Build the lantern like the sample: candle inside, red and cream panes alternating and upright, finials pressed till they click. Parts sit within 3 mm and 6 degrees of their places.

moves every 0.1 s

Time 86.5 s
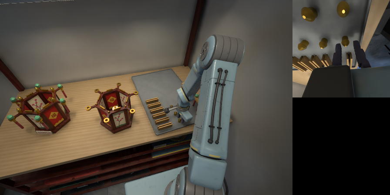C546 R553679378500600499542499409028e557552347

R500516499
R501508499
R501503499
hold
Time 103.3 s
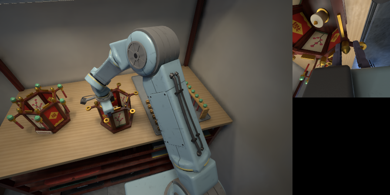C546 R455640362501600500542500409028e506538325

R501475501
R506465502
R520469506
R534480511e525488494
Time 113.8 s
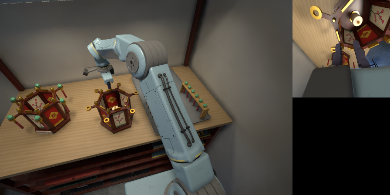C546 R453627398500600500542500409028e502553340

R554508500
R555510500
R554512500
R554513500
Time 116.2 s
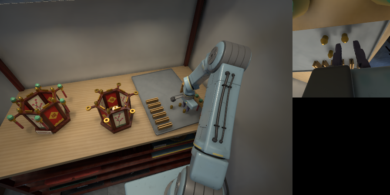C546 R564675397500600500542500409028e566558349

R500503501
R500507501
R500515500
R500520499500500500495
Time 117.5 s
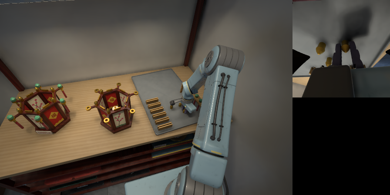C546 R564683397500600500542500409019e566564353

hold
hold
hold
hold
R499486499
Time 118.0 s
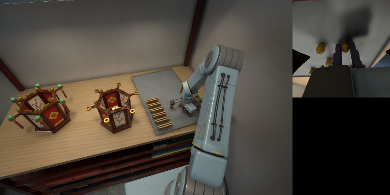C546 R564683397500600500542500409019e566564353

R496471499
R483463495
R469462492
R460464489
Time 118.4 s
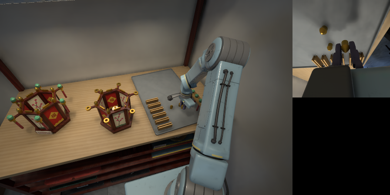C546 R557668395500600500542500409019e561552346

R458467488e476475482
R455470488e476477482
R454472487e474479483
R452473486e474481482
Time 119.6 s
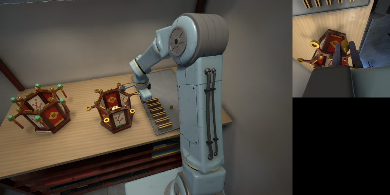C546 R494635377500600500542500409019e528532325

R450490486
R459500488
R471509492
R485509496
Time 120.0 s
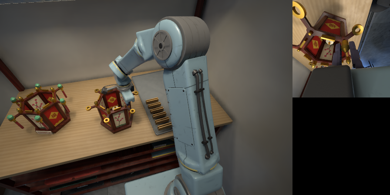C546 R476635372500600500542500409019e519534324

R496503499
hold
hold
R500501500
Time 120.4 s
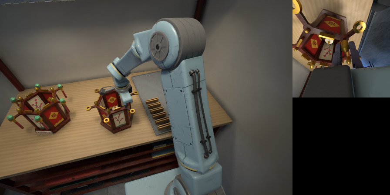C546 R475635372500600500542500409019e518534325

R501503500
R501506500
R500509500
R500514500
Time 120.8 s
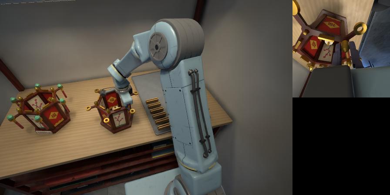C546 R475638372500600500542500409019e517535326

R500518500
R500515500
R501515500
R501515500
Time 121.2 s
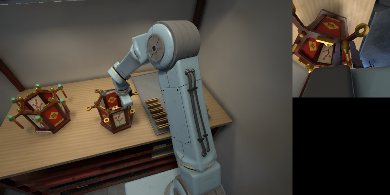C546 R475640372500600500542500409019e516536328

hold
hold
hold
R501505500
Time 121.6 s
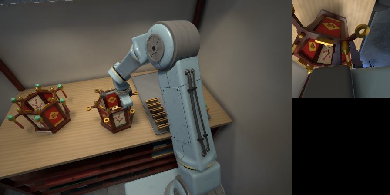C546 R475641372500600500542500409019e516536328

R501499500
R501498500
hold
hold
R501498500500500500510
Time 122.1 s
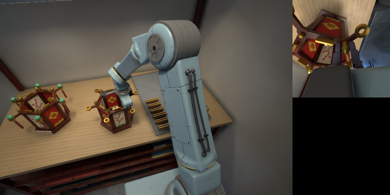C546 R475641372500600500542500409019e517536327

R501498500500500500509
hold
hold
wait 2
R500495500
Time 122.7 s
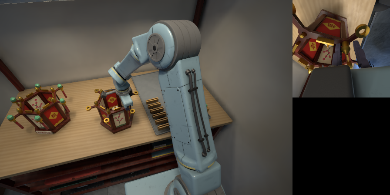C546 R475640372500600500542500409028e517536327

R500489501
R501478501
R504471502e512491489
R515474508
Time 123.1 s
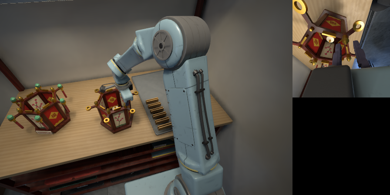C546 R476630373500600500542500409028e520533324

R529484514
R538498519
R542509521
R544516522
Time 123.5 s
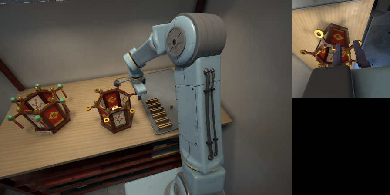C546 R493630381500600500542500409028e527532324

R543519521
R541521520
R541523521
R541525520e520514521
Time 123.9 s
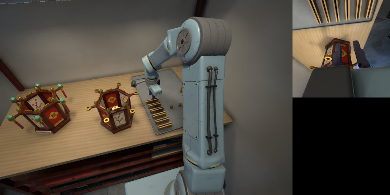C546 R511640390500600500542500409028e534536331

R540526519e521516521
R539528519e519517521
R537529518e518519521
R536531517e519521521
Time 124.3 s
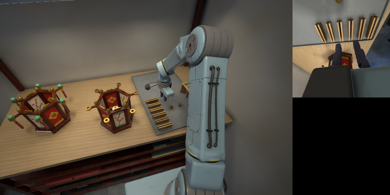C546 R528653398500600499542500409028e543544341

R534532517e518523521
R532535516e517525522
R530537515e516528522
R521536510e512526519
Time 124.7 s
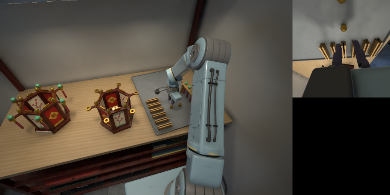C546 R542668405500600499542500409028e551555350

R513531506e507522515
R505518503e503513508
hold
hold
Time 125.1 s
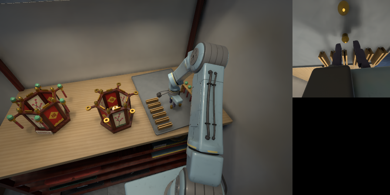C546 R544674406500600500542500409028e553561355

hold
R500503500
R501507499
R500515499
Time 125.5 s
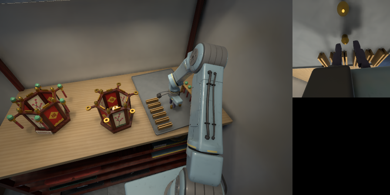C546 R544676406500600500542500409028e553562355

R500521500500500500495
R500516500
R501509498
hold
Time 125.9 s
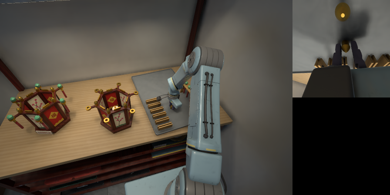C546 R544682405500600500542500409023e553566358

hold
R500500500500500500477
hold
hold
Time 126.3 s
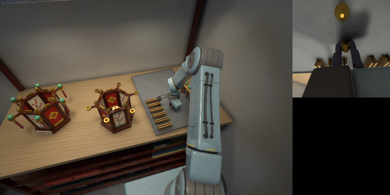C546 R544683405500600500542500409019e553566358

hold
hold
hold
R499485500
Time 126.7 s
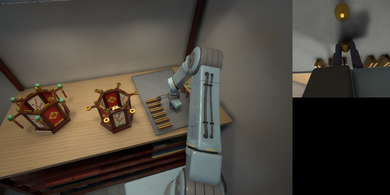C546 R544682405500600500542500409019e553566358

R495470500
R484462500
R471460501
R463460501
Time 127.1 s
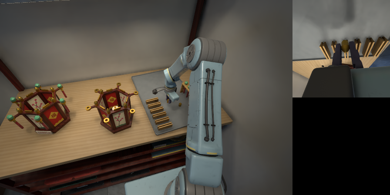C546 R537667405500600500542500409019e549556352

R459462500e479481487
R457465501e479485489
R456467501e478488490
R455469501
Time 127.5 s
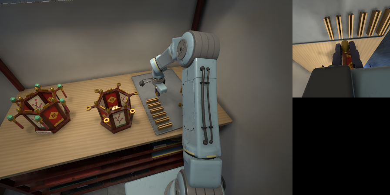C546 R516650406500600500542500409019e539549346

R454469501
R453471501
R452473500
R450474501
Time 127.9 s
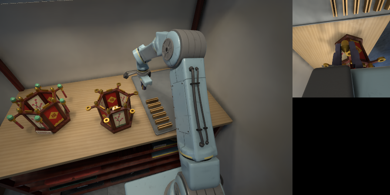C546 R495637406500600500542500409019e528547343

R451476501
R450480501
R448484501e474511504
R446491501
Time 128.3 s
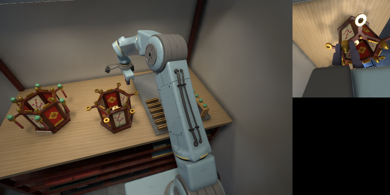C546 R472629407500600500542500409019e516550343

R451500501
R463513500
R480522500
R492517501
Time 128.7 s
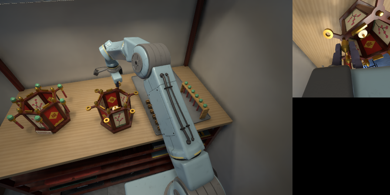C546 R459634407500600500542500409019e505557345

hold
R500500500
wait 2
R500501500
R500503500
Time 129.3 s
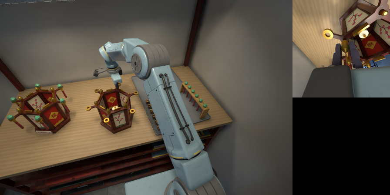C546 R458635407500600500542500409019e505558346

R500506500
R500509500
R500515499
R500518500
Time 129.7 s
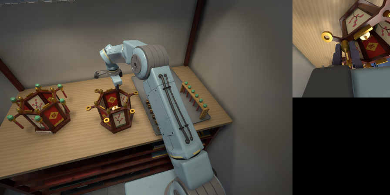C546 R458639407500600500542500409019e504559347

R500515500
R500516499
hold
hold
R501507499
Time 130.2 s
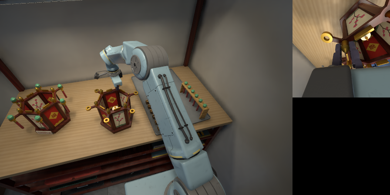C546 R458640408500600501542501409019e504560347

R501500499
R501498499
hold
hold
R500498499499500500510
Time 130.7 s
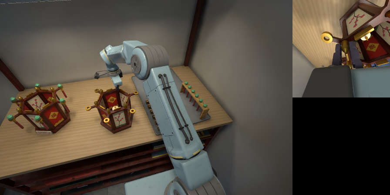C546 R458639407500600500542500409019e504559346

R500498499499500500509
hold
R501499499
hold
hold
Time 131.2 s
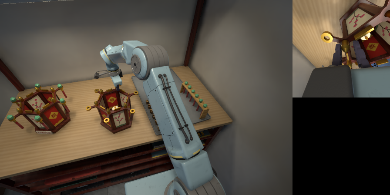C546 R458639407500600500542500409028e504559347

R500495500
R500490500
R500478500
R503470500
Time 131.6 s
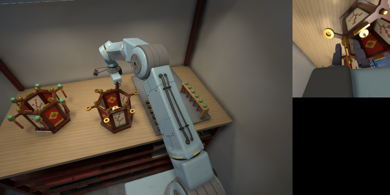C546 R458633407500600499542500409028e505558346

R517475501e514487495
R533488502e523485497
R546500503e529484497
R551508501e530486498
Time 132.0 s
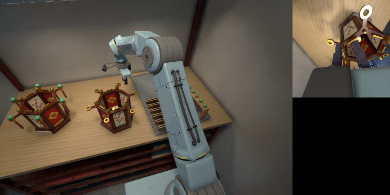C546 R474629408500600500542500409028e513551344

R553514502e530490499
R552517503e528493500
R552519502500500499500e527495502
R552519502e527497503
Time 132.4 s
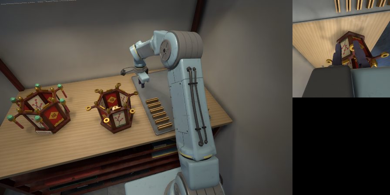C546 R494635409500600500542500409028e526548344

R551521502
R551522502
R550523502
R550524502
